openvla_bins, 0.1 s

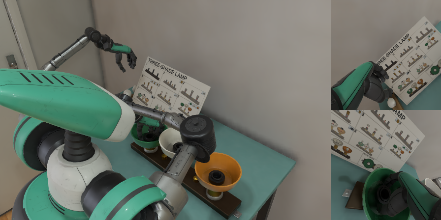R -65 107 1122, 1 83 56, 88 -27 39, 55, tips 15 11 125, 24 81 126, 6 81 126, -10 43 56, -22 42 51. L -172 -195 1250, 14 76 63, -85 41 -31, 27, tips 15 -25 125, 21 -68 125, 4 -67 125, -13 -68 122, -27 -71 109. Base. Camera 823, -1 -82 -57

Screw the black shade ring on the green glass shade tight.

128 128 128 128 96 106 184 128 128 128 128 128 128 128 128 128 128 128 130 128 128 128 128 128 128 128 128 128 72 128 128 128 128 128 128 128 128 128 128 128 128 128 128 128 128 128 128
